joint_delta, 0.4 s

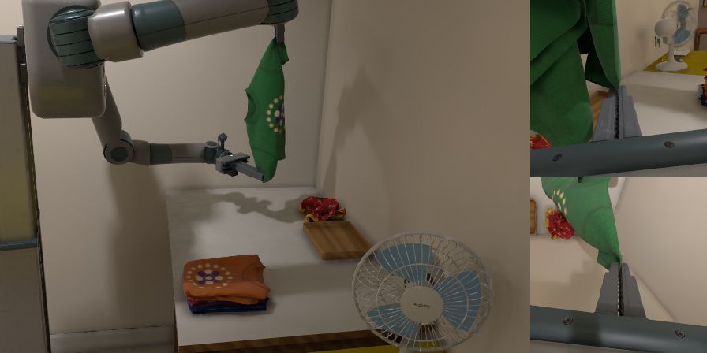R joints 104 14 -79 85 92 -66 -104, 690 136 1450, 33 54 -77, -8 83 55, 3. L joints 12 14 -3 77 98 -62 -88, 651 126 983, 47 -88 -11, -88 -47 0, 3. Torso joints 937. Base. Camera 35 -1428 1539, 36 88 -32, 93 -36 5

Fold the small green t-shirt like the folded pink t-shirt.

R499499500498500500498497 L501500500499500500500497
